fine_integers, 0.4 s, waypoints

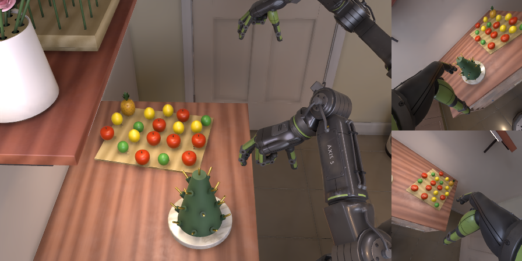R 519 -291 379, 0 0 -100, 100 0 0, 96, tips 15 -12 123, 24 105 124, 6 106 125, -10 40 66, -21 39 60. L 451 166 297, 0 0 -100, -100 0 0, 96, tips 15 12 123, 24 -105 124, 6 -106 125, -10 -40 66, -21 -39 60. Base. Camera 471 881 1015, 16 -73 -66, -98 -20 -2
51873,-29111,37923,-22202,-22209,-7,9600,1504,-1231,12298,2369,10536,12435,606,10630,12534,-1014,3981,6632,-2141,3881,5966,45090,16564,29694,22214,-22200,-16,9600,1506,1230,12298,2393,-10536,12436,592,-10616,12531,-1016,-4006,6642,-2142,-3879,5965,0,0,0

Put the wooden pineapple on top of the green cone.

51984,-29296,37828,-22191,-22194,-1,9600,1492,-1200,12307,2376,10543,12433,543,10631,12533,-1020,3996,6618,-2097,3879,5992,45197,16396,29666,22206,-22194,-23,9600,1501,1196,12309,2356,-10553,12429,548,-10617,12530,-1022,-4019,6628,-2098,-3878,5992,8714,-8313,1674
